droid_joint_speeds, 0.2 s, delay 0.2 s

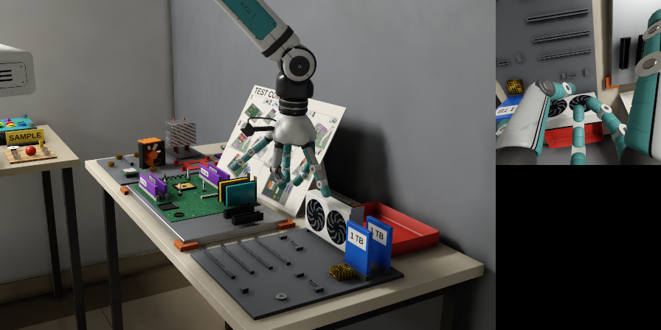R joints 30 63 74 4 46 -52, 613 -302 159, -1 6 -100, 95 32 1, 25, tips 0 -20 146, 112 -37 130, 12 17 147, -12 17 147, -110 -35 132. Torso joints 862. Base. Camera -169 -1200 555, 58 76 -29, 80 -60 0

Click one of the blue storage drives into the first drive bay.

[0.22, 0.22, -0.41, -0.03, 0.20, 0.64, 0.84, 0.000, 0.000, 0.000, 0.000, 0.000, 0.000, 0.000, 0.000, 0.000, 0.000, 0.000, 0.000, 0.000, 0.000, 0.000, 0.000, 0.000, 0.000, 0.00]
